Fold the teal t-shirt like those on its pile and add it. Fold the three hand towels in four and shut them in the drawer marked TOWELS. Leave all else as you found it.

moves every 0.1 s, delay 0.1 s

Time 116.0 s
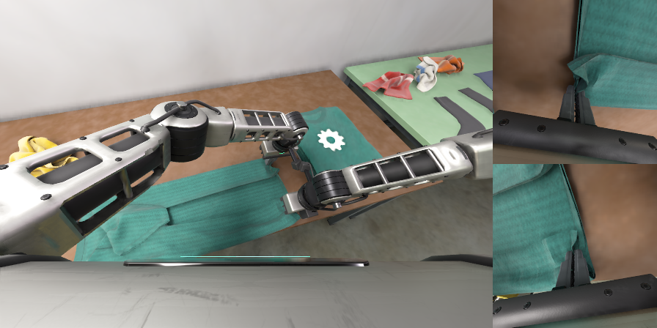C558 R537634295481598510595516526002e610544290 L524634340481598510404484475004e475553305 E500558

R509494507494499497531
R510499510492499498500
R508503507
R502505503
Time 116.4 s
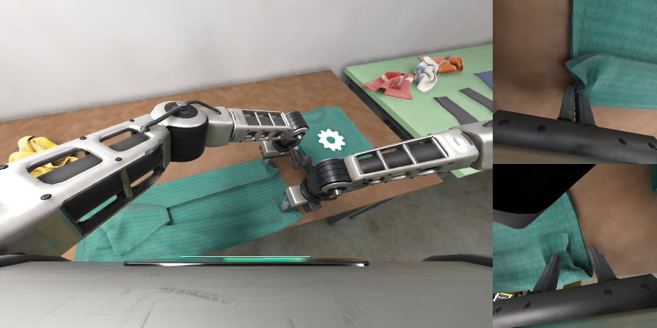C558 R540632297485599501596514525048e610540292 L524634340481598510404484475004e475553305 E500558

hold
hold
hold
hold
R500501500
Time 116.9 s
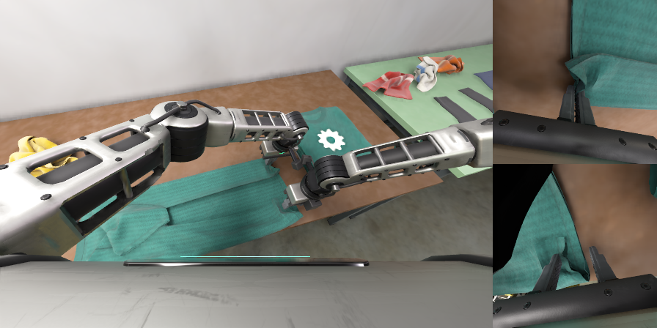C558 R540633298485599500596515525048e610540292 L524634340481598510404484475004e475553305 E500558

R500502500
hold
R500501501
R500501501
R500502500
